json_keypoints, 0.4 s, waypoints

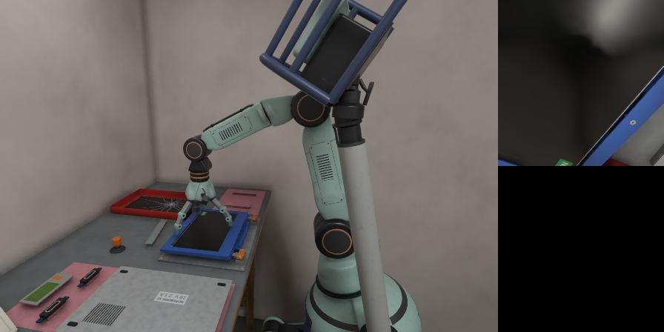R 404 -8 26, -1 -1 -100, 100 -2 -1, 142, tips 0 -97 137, 82 48 138, -83 48 138. Base. Camera 123 760 435, 16 -95 -26, -99 -17 2
{"arm": {"points": [405.1, -7.6, 145.7, 323.4, -6.7, 26.2, 485.5, -10.2, 25.3], "thumb": [0.0, -97.3, 136.8], "index": [82.5, 47.7, 138.1], "middle": [-82.6, 47.7, 138.2]}, "base": [0.0, 0.0, 0.000]}

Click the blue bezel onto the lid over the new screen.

{"arm": {"points": [405.1, -7.3, 143.0, 323.5, -7.1, 23.4, 485.5, -9.2, 22.6], "thumb": [0.0, -99.9, 134.9], "index": [85.7, 49.5, 135.2], "middle": [-85.7, 49.4, 135.6]}}
